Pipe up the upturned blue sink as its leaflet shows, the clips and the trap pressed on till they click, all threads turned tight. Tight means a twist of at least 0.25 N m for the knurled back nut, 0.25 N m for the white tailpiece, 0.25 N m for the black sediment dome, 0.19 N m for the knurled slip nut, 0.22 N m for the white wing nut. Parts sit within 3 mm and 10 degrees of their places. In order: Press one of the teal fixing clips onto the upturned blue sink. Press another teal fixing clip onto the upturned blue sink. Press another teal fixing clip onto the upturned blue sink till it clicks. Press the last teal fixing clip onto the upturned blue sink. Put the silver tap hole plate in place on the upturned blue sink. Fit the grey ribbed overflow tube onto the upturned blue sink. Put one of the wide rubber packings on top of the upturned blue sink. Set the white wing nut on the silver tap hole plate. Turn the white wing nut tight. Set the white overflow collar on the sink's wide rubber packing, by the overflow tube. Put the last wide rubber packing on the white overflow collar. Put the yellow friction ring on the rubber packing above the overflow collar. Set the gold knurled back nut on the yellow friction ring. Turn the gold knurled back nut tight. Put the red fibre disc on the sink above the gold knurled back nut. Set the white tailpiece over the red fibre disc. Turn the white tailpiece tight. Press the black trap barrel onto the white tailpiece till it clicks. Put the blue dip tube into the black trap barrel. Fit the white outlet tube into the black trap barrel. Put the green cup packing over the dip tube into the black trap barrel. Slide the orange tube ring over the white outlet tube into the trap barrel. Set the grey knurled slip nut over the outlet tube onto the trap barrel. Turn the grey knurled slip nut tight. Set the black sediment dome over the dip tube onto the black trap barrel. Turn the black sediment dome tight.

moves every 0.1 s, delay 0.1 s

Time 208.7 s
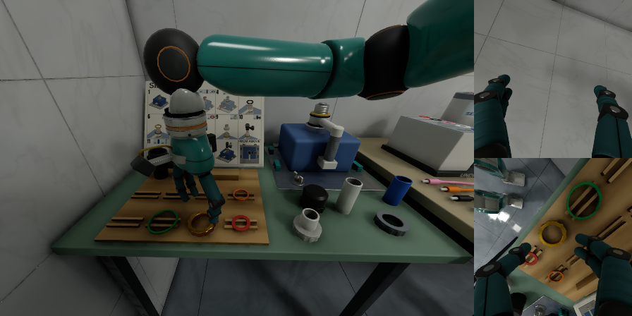C528 R483556303500600500430500572069t500457645i512542647m488542646e557497315 L466343276423509563520597511126t500575645i512426647m488426647e498411237 E473529

R500507499
R499513498
R499518498
R500519498
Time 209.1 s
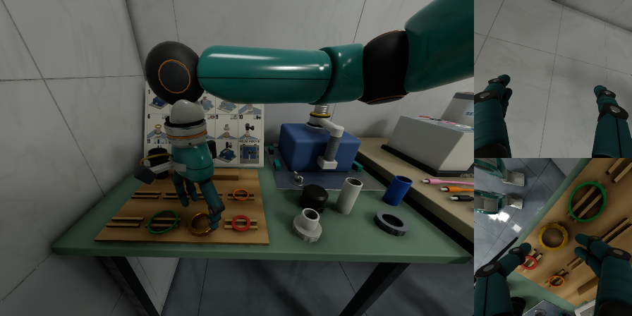C528 R483561302500600500430500572069t500457645i512542647m488542646e557500314 L466343276423509563520597511126t500575645i512426647m488426647e498411237 E473529

R500516499
R500511500
R500506500
hold
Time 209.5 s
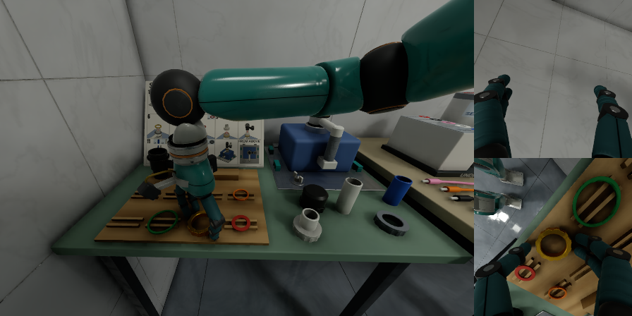C528 R483566302500600500430500572068t500457645i512542647m488542646e557502313 L466343276423509563520597511126t500575645i512426647m488426647e498411237 E473529

hold
R500501500t500504500i500496500m500496500
Rt500505500i500495500m500495500
Rt500505500m500495500
R500501499500500500500t500505500i500495500m500495500
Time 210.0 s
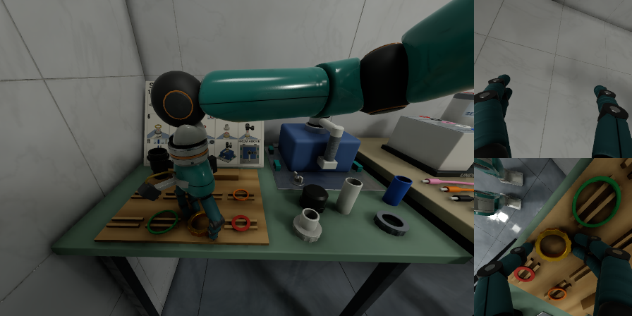C528 R483566302500600500430500572061t500461645i512540647m488538646e557502313 L466343276423509563520597511126t500575645i512426647m488426647e498411237 E473529

Rt500505500i500495500m500495500
Rt500505500i500495500m500495500
Rt500501500i500495500m500500501
Rt500499500i500495500
Ri500495500
Ri500495500
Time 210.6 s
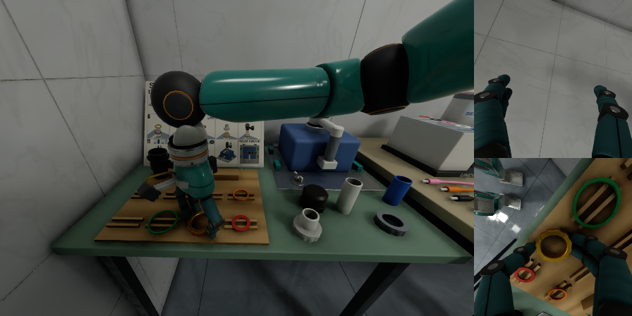C528 R483566302500600500430500572055t500464646i512535647m488536647e557502313 L466343276423509563520597511126t500575645i512426647m488426647e498411237 E473529

Ri500495500
Rt500504500i500498500m500497500
Rt500510499i500495499m500493499
Rt500514497i500491498m500489498
Rt500513497i500490498
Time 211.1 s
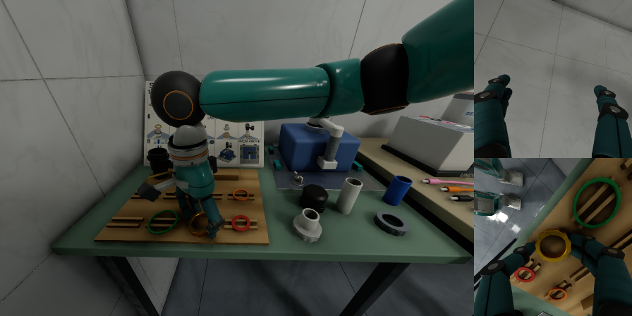C528 R483566302500600500430500572051t500466645i512533646m488534647e557502313 L466343276423509563520597511126t500575645i512426647m488426647e498411237 E473529

Rt500514497i500488498m500488498
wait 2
R501496501500499500500
R503491503500497500500
R509482508500492500500
R517474514500486499500
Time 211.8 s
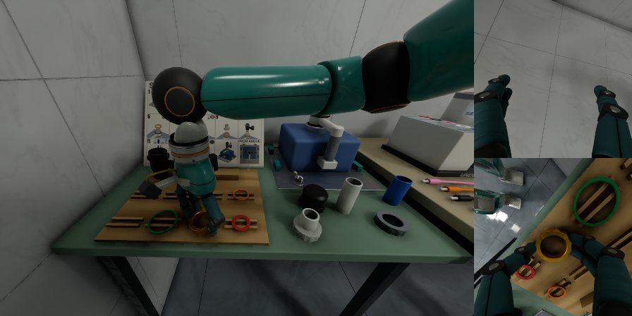C528 R484563303500600500428499569051t500466645i512533646m488534647e559500314 L466343276423509563520597511126t500575645i512426647m488426647e498411237 E473529

R527468523499478499500
R534466529499471499500
R538465532499468499500
R539465533499467499500
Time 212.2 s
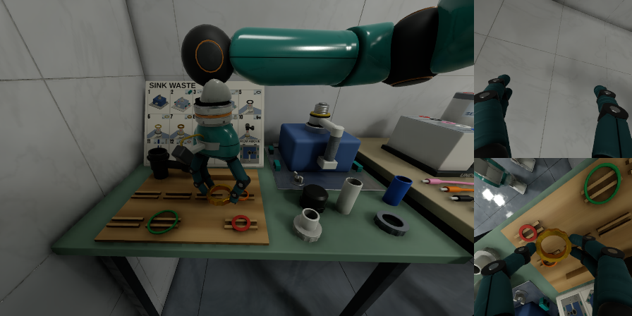C528 R497550314500600500408500539051t500466645i512533646m488534647e573487318 L466343276423509563520597511126t500575645i512426647m488426647e498411237 E473529

R540465534499466499500
R540467533499465499500
R540467534499465499500e533468493
R541467535499465499500e531469491
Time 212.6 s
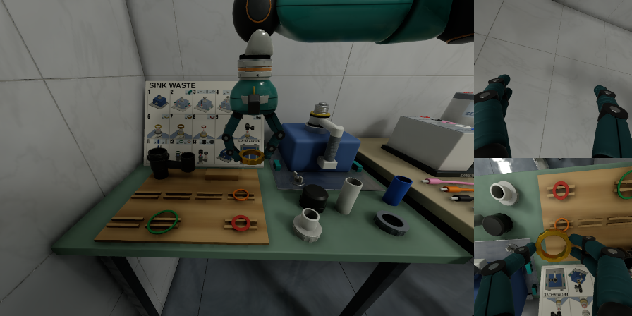C528 R514535329501600500401501489051t500466645i512533646m488534647e589473317 L466343276423509563520597511126t500575645i512426647m488426647e498411237 E473529

R542470535499465500500
R543475535498466499500
R545477538499466499500
R545480538499465499500
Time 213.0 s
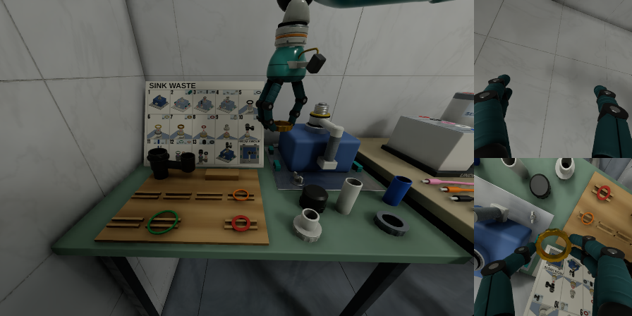C528 R532523345502600499419501441051t500466645i512533646m488534647e600463312 L467343276423509563520597511126t500575645i512426647m488426647e498411237 E473529

R545482538499465499500
R546483538499465500500
R545483538499466500500
R543485536499467499500
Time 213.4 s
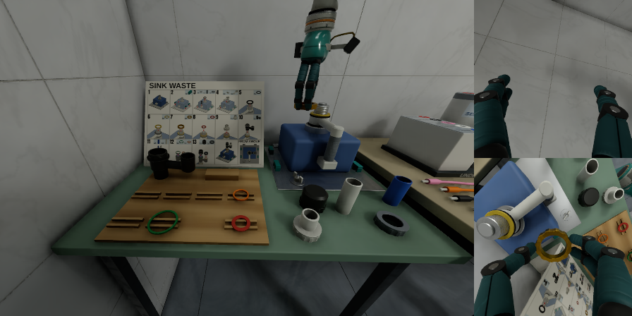C528 R552515362502600499458500409051t500466645i512533646m488534647e604460310 L466343276423509563520597511126t500575645i512426647m488426647e498411237 E473529

R537491531500472499500
R529499524500478500500
R517505514500486500500
R507506507500493499500
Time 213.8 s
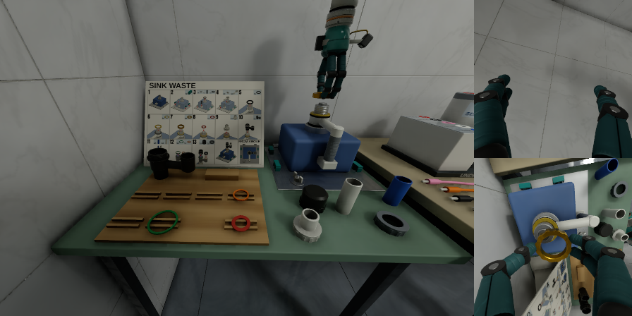C528 R567512374502600499495499400051t500466645i512533646m488534647e603460310 L466343276423509563520597511126t500575645i512426647m488426647e498411237 E473529

R502504503500497499500
hold
R500500499501500500500
R500500499
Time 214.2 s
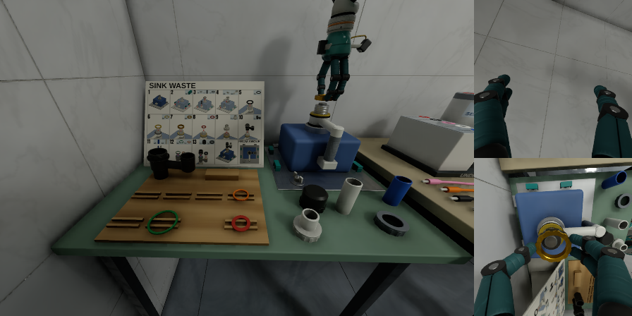C528 R568514376503600499499499400051t500466645i512533646m488534647e603461311 L466343276423509563520597511126t500575645i512426647m488426647e498411237 E473529

hold
hold
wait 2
R499501501
R499503502e498498501
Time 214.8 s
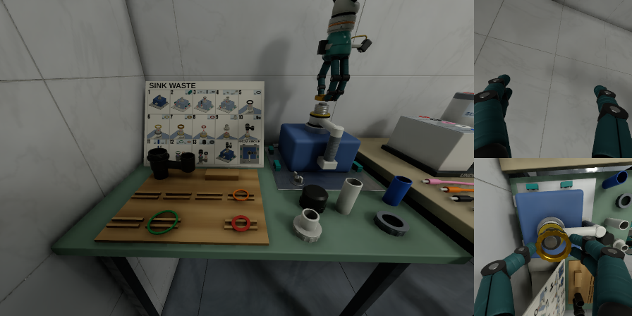C528 R568514376503600499499499400051t500466645i512533646m488534647e603461311 L466343276423509563520597511126t500575645i512426647m488426647e498411237 E473529

R499504502
R500504503
R500506502
R500506501500500501500
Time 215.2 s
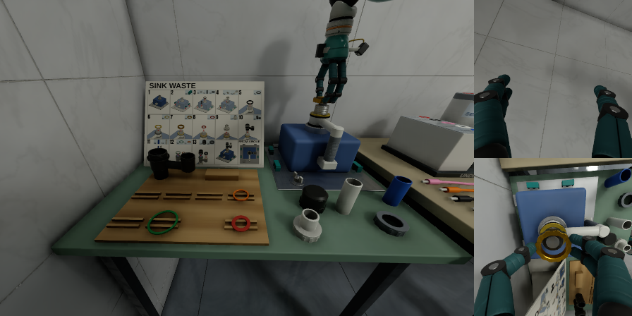C528 R568516377503600499499499400051t500466645i512533646m488534647e602461311 L466343276423509563520597511126t500575645i512426647m488426647e498412237 E473529

R500505500
R500504500500500500500
R500504500
R500505500
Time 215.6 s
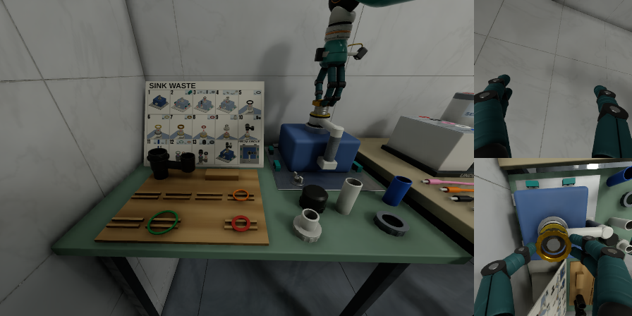C528 R567518377502600499499499400051t500466645i512533646m488534647e602462311 L466343276423509563520597511126t500575645i512426647m488426647e498411237 E473529

R500505500
R500505500
R500505500
R500506500
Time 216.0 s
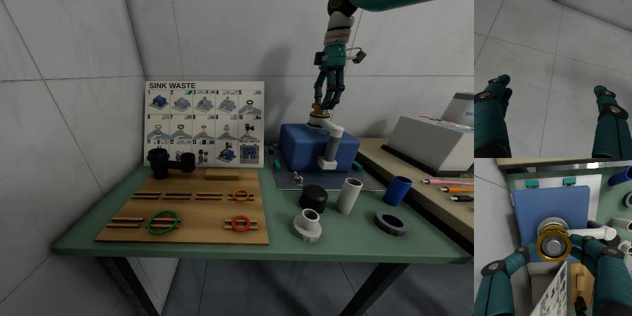C528 R568521377502600499499499400051t500466645i512533646m488534647e602463311 L466343276423509563520597511126t500575645i512426647m488426647e498411237 E473529

R499506500
R499504500
hold
R499500500
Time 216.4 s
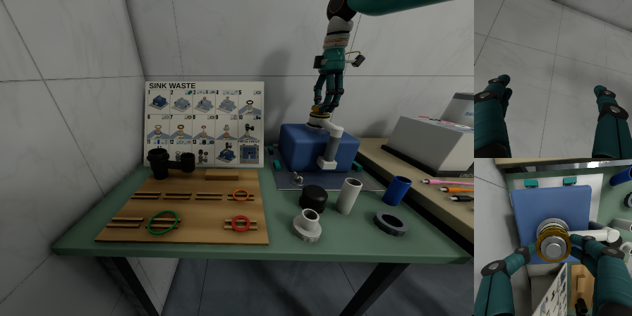C528 R568522377502600499499499400051t500466645i512533646m488534647e602463311 L466343276423509563520597511126t500575645i512426647m488426647e498412237 E473529

hold
hold
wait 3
R498500500501523500500
R497501500501547500500
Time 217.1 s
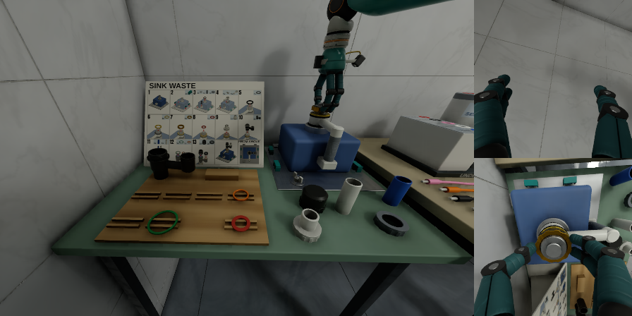C528 R568522377502600499486500401051t500466645i512533646m488534647e602463311 L466343276423509563520597511126t500575645i512426647m488426647e498411237 E473529

R497501500501556500500
R497501500502557499500
R497501500502557499500
R497501501502556500500e499498501
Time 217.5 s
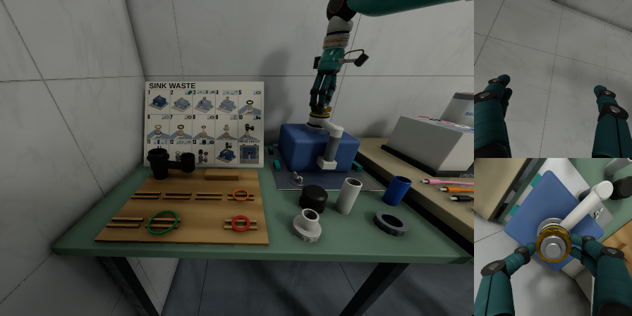C528 R568522376503600499417502444051t500465646i512532646m488533646e602464311 L466343276423509563520597511126t500575645i512426647m488426647e498412238 E473529

R498501501502556500500
R498501501502557499500
R498501501502557499500
R498501501502557499500i500491499m500491499
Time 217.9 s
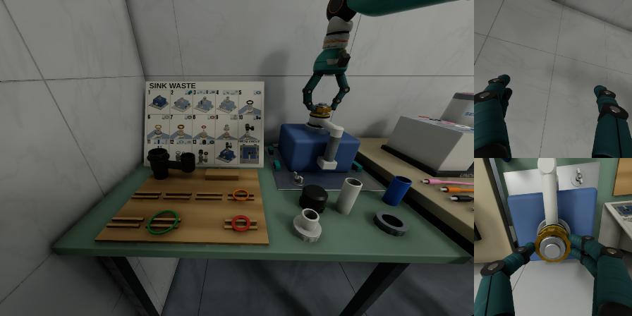C528 R567522376502600499403502524051t500464646i512531646m488532646e602464311 L466343276423509563520597511126t500575645i512426647m488426647e498411238 E473529

R499501501502557499500
R499501501502556499500e499498501
R499501501502557500500
R499501501501557500500
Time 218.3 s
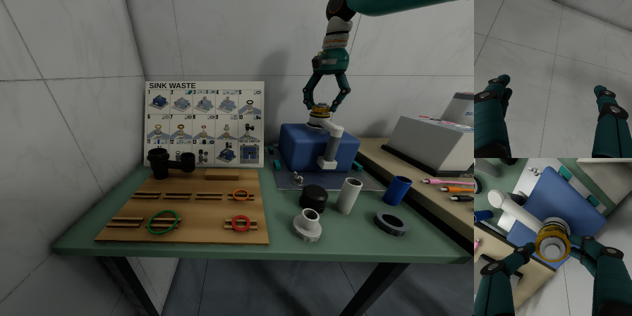C528 R567522377502600500453501588051t500464646i512531646m488532646e602464311 L466343276423509563520597511126t500575645i512426647m488426647e498411238 E473529

R499501501501557499500
R499501500501557499500
R499501500502556500500e500498500
R499501500502557500500
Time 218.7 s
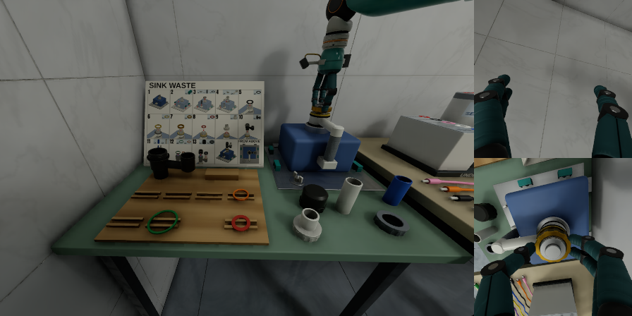C528 R567522377502600499534500594050t500465645i512532647m488533647e602464311 L466343276423509563520597511126t500575645i512426647m488426647e498411237 E473529

R499501500501557499500
R499501500501556499500
R499501500502556499500
R500501500502556500500i500488497m500488497e501498500
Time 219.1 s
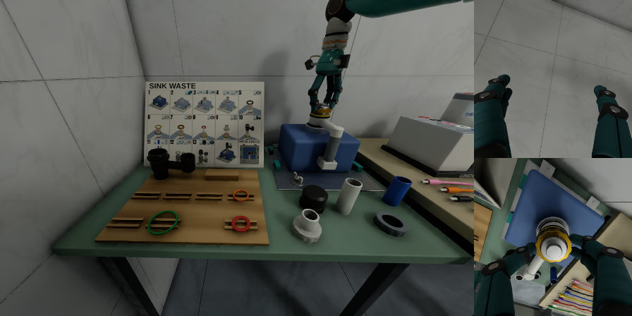C528 R566527375503600499594498535050t500466645i512533647m488534647e600469309 L464348275423509564521597511126t500575645i512426647m488426647e496416237 E473529

R500501500502557500500
R500501500501556499500
R499501499501556499500
R499501499501553499500
